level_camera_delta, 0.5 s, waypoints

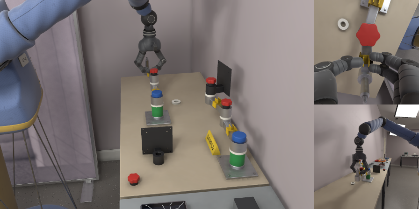R -51 564 1531, -2 100 -3, -96 -2 -29, 11, tips 0 -18 156, 15 15 158, -15 15 158. Base. Camera 712, -1 44 90, 100 3 0

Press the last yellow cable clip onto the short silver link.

R499502499500500500520t500490503i500512502m500511502 B500500500
